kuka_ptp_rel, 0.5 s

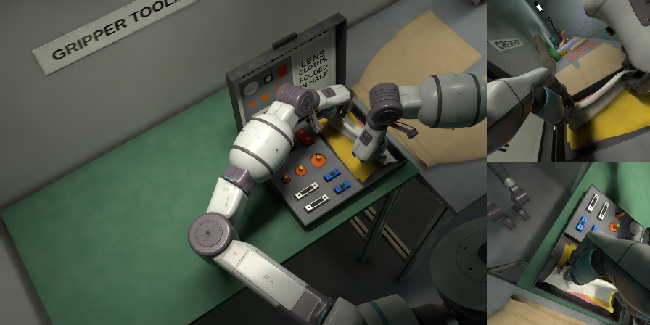R joints 139 33 -96 107 102 -83 -32, 660 -46 72, 16 -50 -85, -22 82 -52, 0, tips 20 49 154, 30 64 155, 6 62 155. L joints 118 41 -76 92 105 -52 -26, 821 19 81, 7 -24 -97, -32 91 -25, 0, tips 21 -51 151, 31 -67 154, 6 -65 152. Torso joints 285. Base. Camera -41 510 1490, 48 -10 -87, -27 -96 -4

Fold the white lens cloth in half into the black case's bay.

R: PTP_REL {A1 -0.21, A2 -0.67, A3 -0.25, A4 -0.18, A5 -0.20, A6 -0.29, A7 0.48}
L: PTP_REL {A1 -0.98, A2 0.80, A3 0.15, A4 0.58, A5 -0.15, A6 0.36, A7 -0.63}
